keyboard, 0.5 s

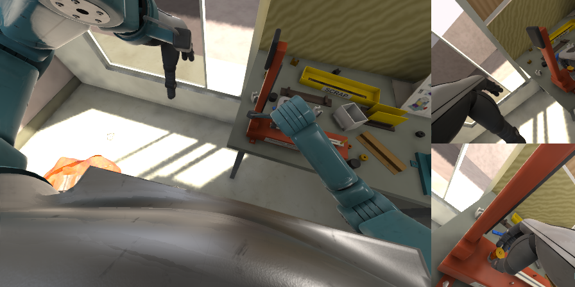R 210 475 316, 5 100 7, 47 -9 88, 23, tips 14 25 125, 24 63 125, 7 63 126. L -77 253 292, 0 100 0, -24 0 -97, 96, tips 15 12 123, 21 -106 124, 4 -106 125. Base. Camera 1360, 0 90 43, 100 0 0

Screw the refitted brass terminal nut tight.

R> a2 f1 s1 i4 q58 j1 z9 thumb 1 -2 0 index 0 5 0 middle 0 6 0
